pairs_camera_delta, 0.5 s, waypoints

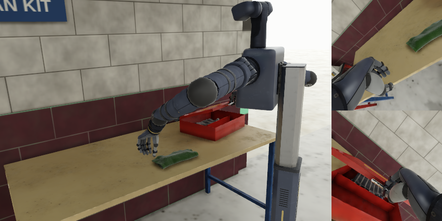R 476 -49 1936, -34 74 57, -64 -63 44, 0, tips 15 39 124, 21 52 126, 4 51 125, -13 55 121, -27 53 109. L -66 195 1244, 5 97 25, 60 17 -78, 24, tips 15 -27 124, 21 -66 125, 4 -66 125, -12 -67 121, -28 -69 109. Base. Camera 697, -4 -97 -25

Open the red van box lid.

R: position x=-22 y=-53 z=+7 rotation rx=+1.1 ry=-0.6 rz=+1.1 grip=+1 thumb thumb_x=+2 thumb_y=+19 thumb_z=-8 index index_x=-1 index_y=-12 index_z=-5 middle middle_x=+0 middle_y=-3 middle_z=-2 ring ring_x=+0 ring_y=-2 ring_z=-1 little little_x=+0 little_y=-1 little_z=+0 | L: position x=+1 y=+0 z=+0 grip=+1 thumb thumb_x=+0 thumb_y=+0 thumb_z=+0 index index_x=+0 index_y=+0 index_z=+0 middle middle_x=+0 middle_y=+0 middle_z=+0 ring ring_x=+0 ring_y=+1 ring_z=+0 little little_x=+0 little_y=+0 little_z=+0 | base forward=+0 left=+0 turn_left=-0.1
